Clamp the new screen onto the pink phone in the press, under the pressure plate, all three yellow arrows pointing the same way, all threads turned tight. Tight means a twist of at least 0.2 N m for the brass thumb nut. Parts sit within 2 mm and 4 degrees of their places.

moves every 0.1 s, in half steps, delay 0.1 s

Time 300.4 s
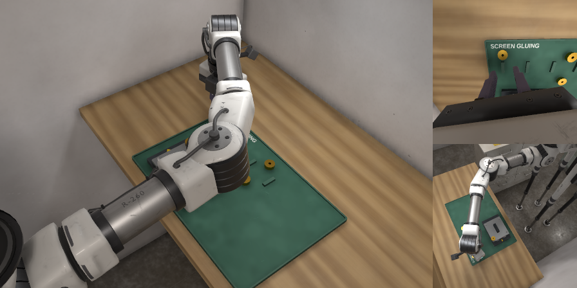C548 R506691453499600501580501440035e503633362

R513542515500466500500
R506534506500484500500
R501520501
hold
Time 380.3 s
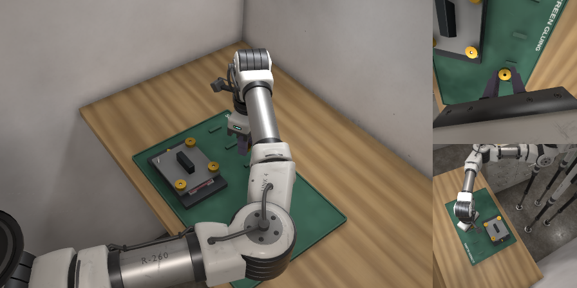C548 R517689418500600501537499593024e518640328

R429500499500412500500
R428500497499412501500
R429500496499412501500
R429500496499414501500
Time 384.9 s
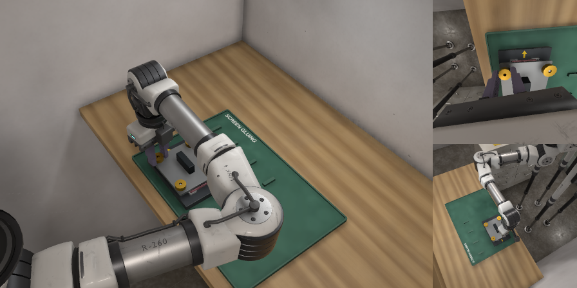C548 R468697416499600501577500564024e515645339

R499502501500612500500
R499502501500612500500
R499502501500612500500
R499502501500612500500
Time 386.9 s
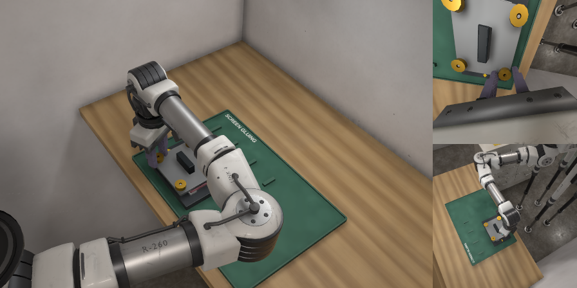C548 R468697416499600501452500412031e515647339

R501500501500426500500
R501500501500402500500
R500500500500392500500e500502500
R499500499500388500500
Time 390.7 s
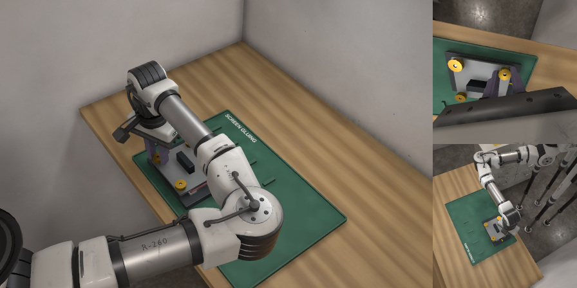C548 R468697416500600501419499558024e515645339

R500502500500612500500
R500502500500612500500
R499502501500612500500
R499502501500612500500
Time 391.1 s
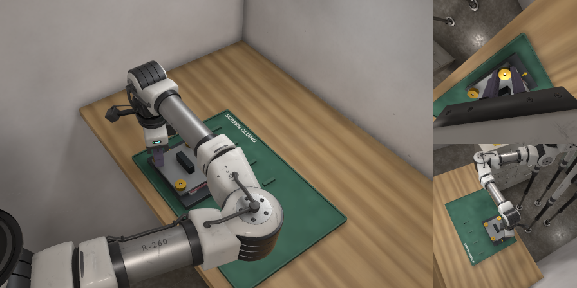C548 R468697416500600501488499599024e515646339

R499502501500612500500
R499502501500612500500e500510500
R499502501500612500500
R499502501501612501500
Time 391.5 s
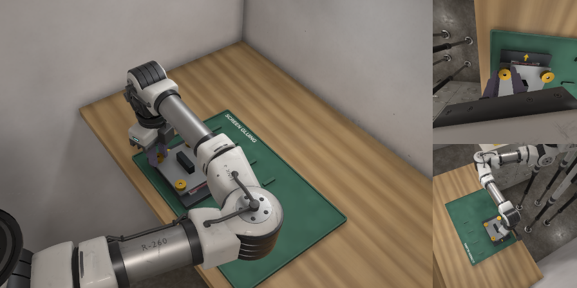C548 R468697416500600501565500576024e515646339

R499502501501612501500
R499502501500612500500
R500502503500612500500
R500502503500612500500
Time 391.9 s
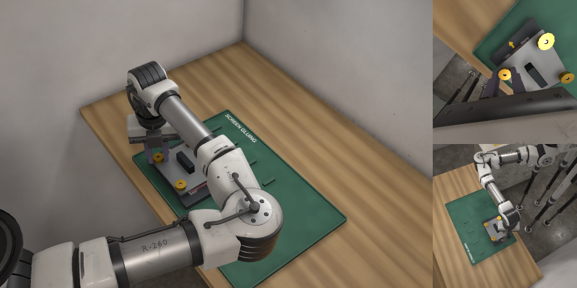C548 R468697416500600501600500503024e515646339

R500502503500612500500
R500502503500612500500e500510500
R500502503500612500500
R500502503500612500500
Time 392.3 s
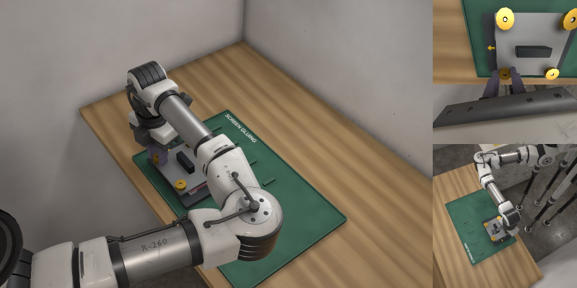C548 R468697416499600501569501428024e515646339

R501502501501612499500
R501502501501612499500
R501502501500604500500
R501502501500588500510e500508500
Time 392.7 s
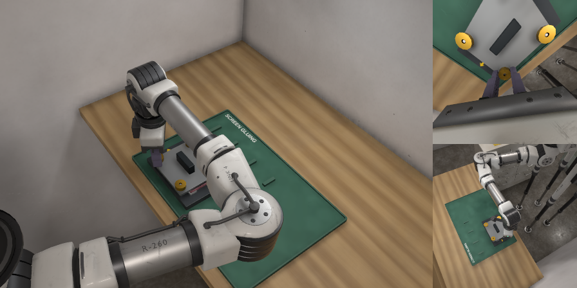C548 R468697416500600501493501400024e515646339

R501502501500554500507
R501502501500522500500
hold
hold
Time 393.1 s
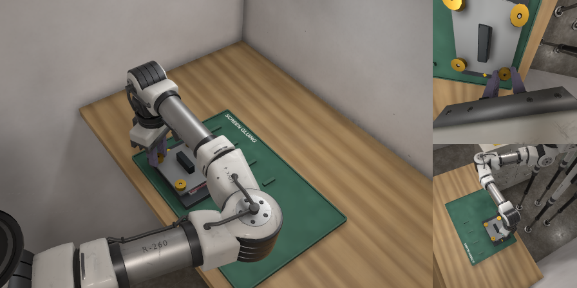C548 R468697416500600501452500412028e515647339

R500500500500500500500
hold
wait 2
R500500500500464500500
R500500500500426500500
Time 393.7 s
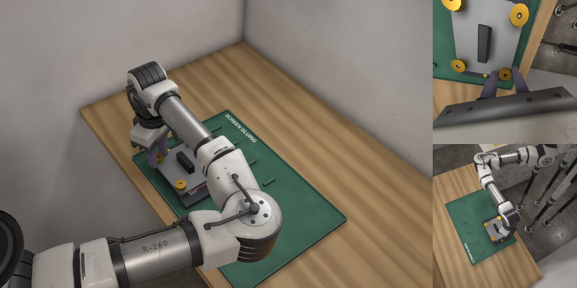C548 R468697416500600501452500412031e515647339

R500500500500402500500
R500498500500394500500
R500498500500390500500e500504500
R500500500500388500500
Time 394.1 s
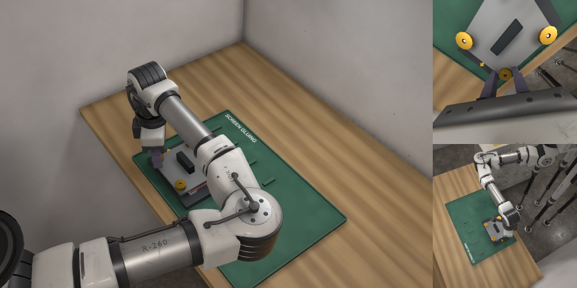C548 R468697416500600501515501401031e515646339

R500502500500388500500
R500500500500388500500
R500500500500388500500
R500500500500388500500
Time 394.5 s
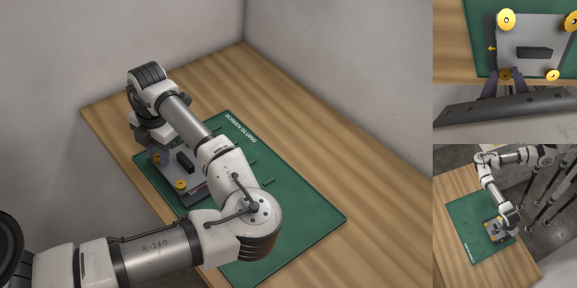C548 R468697416500600501583501445031e515646339

R500500500500388500500e500502500
R500500500500388500500
R500500500499388501500
R500500500499388501500
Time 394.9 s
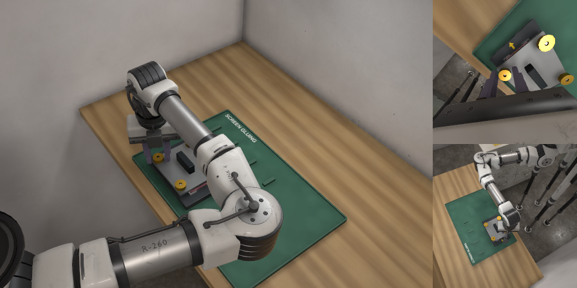C548 R468697416500600501597500525031e515646339

R499500499500388500500
R500500500500388500500e500502500
R500500500500388500500
R500500500500388500500
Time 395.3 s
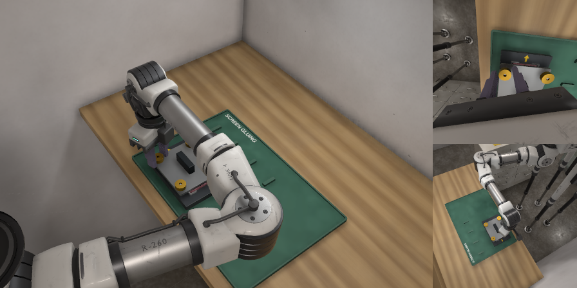C548 R468697416500600500547500588031e515646339

R500500500500388500500
R500500500500388500500e499506501
R500500500500388500500
R500500500499388501500
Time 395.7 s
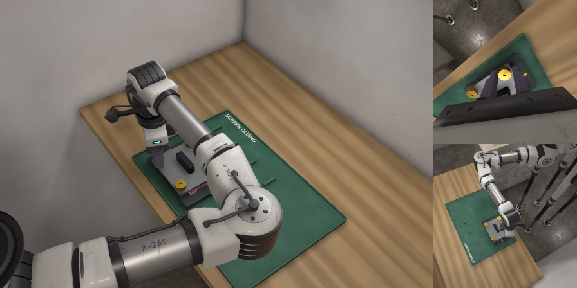C548 R468697416500600501466499594031e515646339

R500500500500388500500
R500500500500390500500
R500500500500398500500e500504500
R500500500500412500487
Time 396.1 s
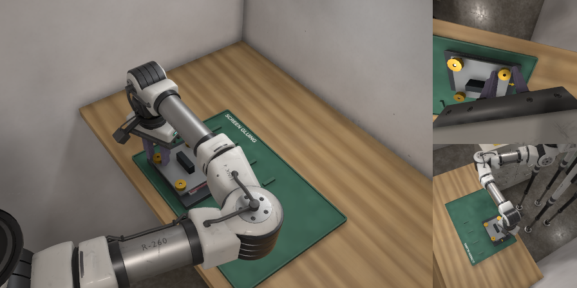C548 R468697416500600501408499539031e515645339

R500500500500446500500
R500500500500478500500
hold
hold
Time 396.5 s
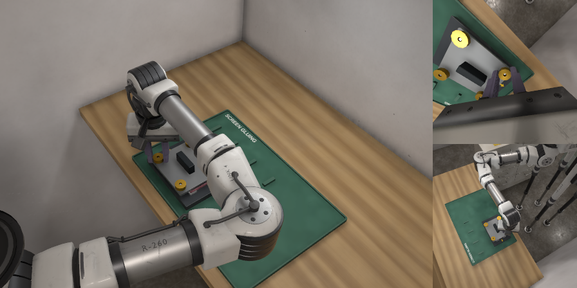C548 R468697416500600501400500497025e515646339

hold
hold
R500502500500536500500
R500502500500574500500
R500502500500598500500
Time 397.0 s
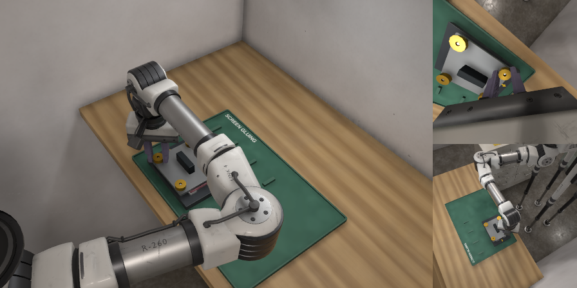C548 R468697416500600501401500514024e515645339

R500502500500608500500e500502500
R500502500500610500500
R500502500500612500500
R500502500500612500500e500504500
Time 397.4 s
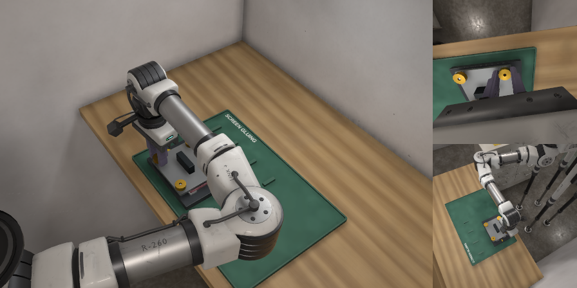C548 R468697416500600501440499580024e515645339

R500502500500612500500
R500502500500612500500
R499502501500612500500e500508500
R499502501500612500500
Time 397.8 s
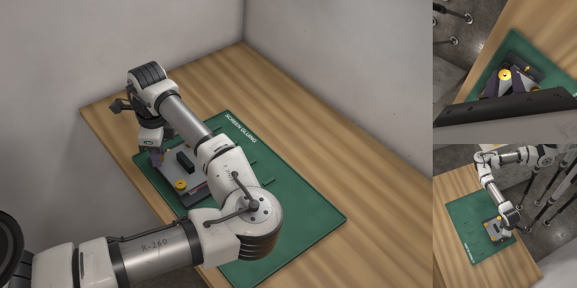C548 R468697416500600501519499598024e515645339

R499502501500612500500
R499502501500612500500
R499502501500612500500
R499502501500612500500
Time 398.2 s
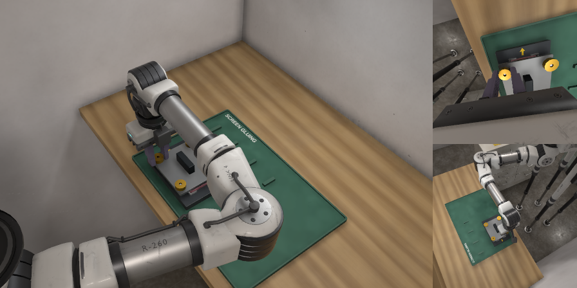C548 R468697416500600500586500552024e515646339

R499502501500612500500e500506500
R499502501500612500500
R499502501500612500500
R500502503500612500500
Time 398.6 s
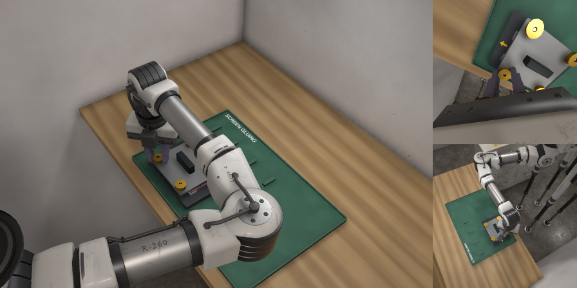C548 R468697416499600500596501471024e515646339

R500502503500612500500e500506500
R501502501501612499500
R501502501501612499500
R501502501500612500500
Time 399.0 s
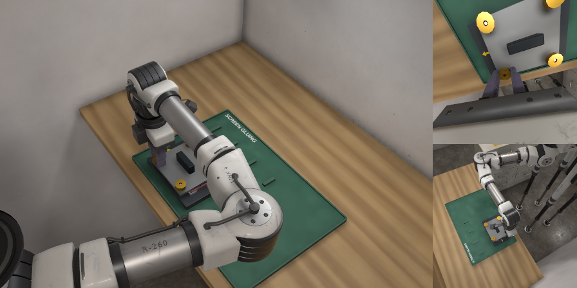C548 R468697416499600501543501410024e515647339

R501502501500610500500e500504500
R501502501500602500500
R500502500500588500510
R500502500500556500507
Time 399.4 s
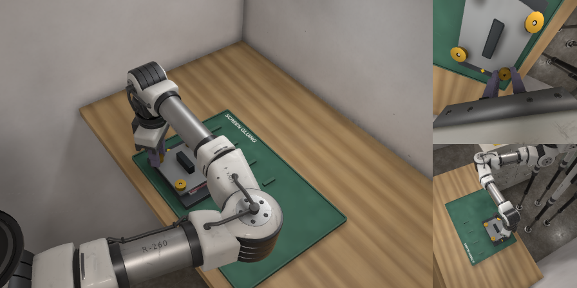C548 R468697416499600501468501405024e515647339

R500502500500522500500
hold
R501500501500500500500
hold
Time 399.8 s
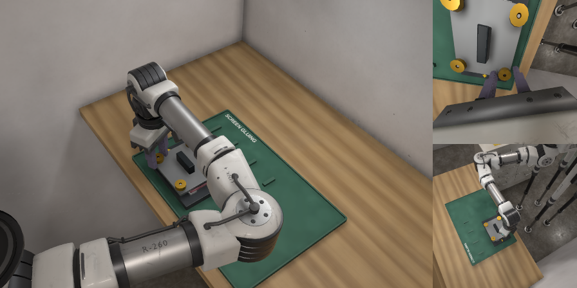C548 R468698416499600501452500412031e515647339

hold
R500500500
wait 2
R500500500500464500500
R500500500500426500500e500504500
R500500500500404500500
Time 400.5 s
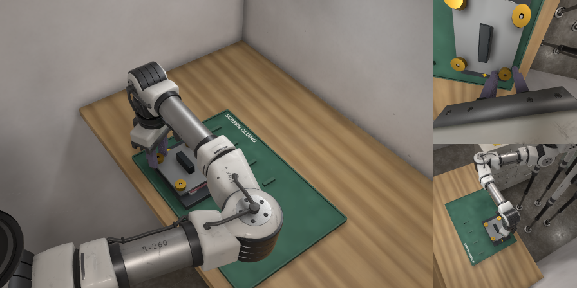C548 R468697416499600501461501408031e515647339

R500500500500394500500
R500500500500388500500
R500500500500388500500
R500500500500388500500e500502500
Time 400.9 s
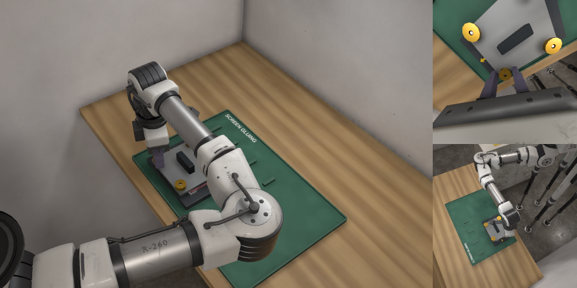C548 R468697416499600501536501407031e515646339

R500500500500388500500
R500500500500388500500
R500500500500388500500
R499500499500388500500
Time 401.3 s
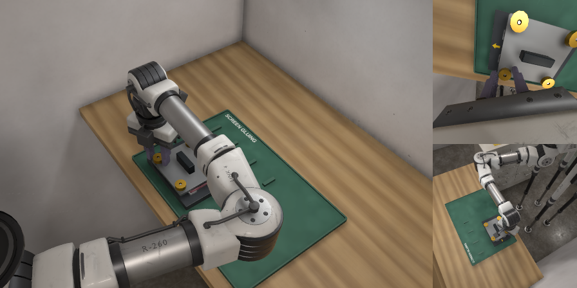C548 R468697416500600501593501463031e515646339

R500500500500388500500e499508501
R500500500500388500500
R500502500499388501500
R500500500500388500500
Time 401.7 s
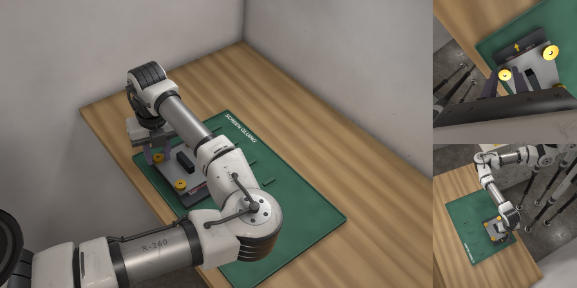C548 R468697416500600501590500544031e515647339

R500500500500388500500
R500500500500388500500e500502500
R500500500500388500500
R500500500500388500500
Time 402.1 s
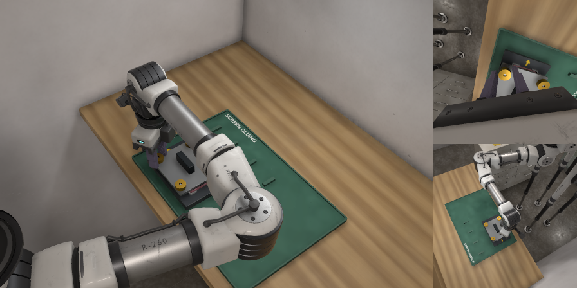C548 R468697416500600501527500596031e515646339

R500500500500388500500
R500500500499388501500
R500500500499388501500e500504500
R500500500500388500500
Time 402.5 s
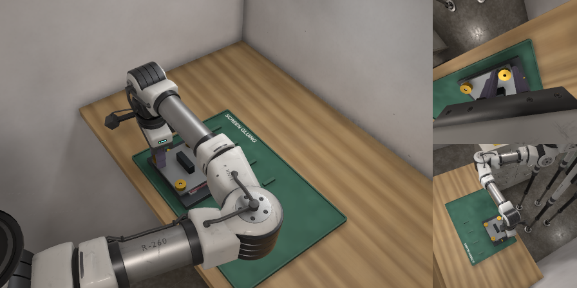C548 R468697416500600501447499585031e515645339

R500500500500390500500
R500500500500398500500
R500500500500412500487
R500500500500446500500e500506500
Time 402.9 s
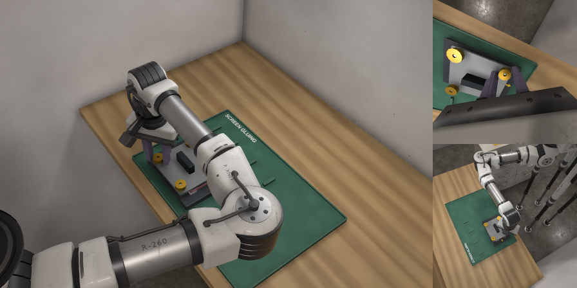C548 R468697416500600501402499521031e515645339

R500500500500478500500
hold
hold
hold
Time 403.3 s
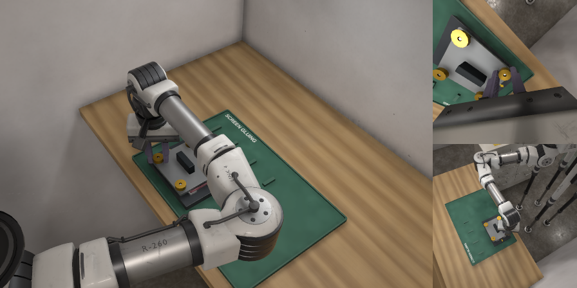C548 R468697416500600501400500496025e515646339

hold
R500500500500536500500
R500500500500576500500
R500500500500598500500
R500500500500606500500
